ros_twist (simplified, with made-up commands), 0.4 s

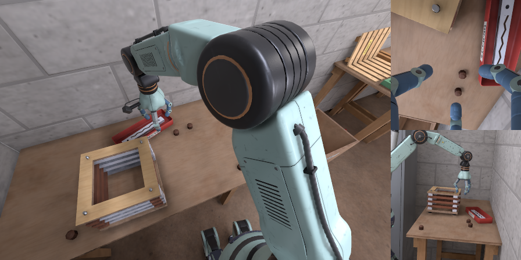R 485 250 205, 1 0 -100, 100 -1 1, 72, tips 0 -44 146, 38 22 147, -38 22 146. Base. Head -13 53. Camera 47 194 681, 59 -13 -80, -22 -98 0

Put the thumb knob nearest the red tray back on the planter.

twist: {linear: {x: 0.079, y: -0.079, z: -0.162}, angular: {x: 0.01, y: -0.01, z: 0.71}}
gripper: {position: 0.073}
thumb: {thumb_x: 0.000, thumb_y: 0.000, thumb_z: 0.000}
index: {index_x: 0.000, index_y: 0.000, index_z: 0.000}
middle: {middle_x: 0.000, middle_y: 0.000, middle_z: 0.000}
cmd_vel: {linear: {x: 0.000, y: 0.000}, angular: {z: 0.000}}
head: {pan: 0.00, tilt: 0.00}
